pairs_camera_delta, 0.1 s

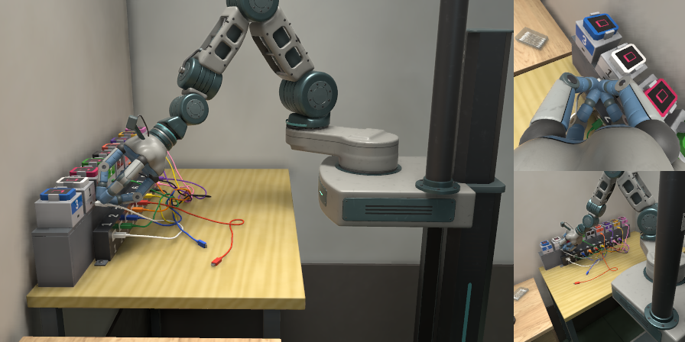R -309 53 1106, -61 72 -34, -38 11 92, 7, tips 0 -15 157, 8 0 157, 0 11 158, -8 0 156. Base. Camera 479, 0 -96 -27

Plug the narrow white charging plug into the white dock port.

position x=-3 y=+0 z=+1 rotation rx=-0.2 ry=+0.1 rz=-0.2 grip=-7 thumb thumb_x=+0 thumb_y=+11 thumb_z=-6 index index_x=-15 index_y=+0 index_z=-9 middle middle_x=+0 middle_y=-18 middle_z=-11 ring ring_x=+15 ring_y=+0 ring_z=-9 | base forward=+0 left=+0 turn_left=+0.0
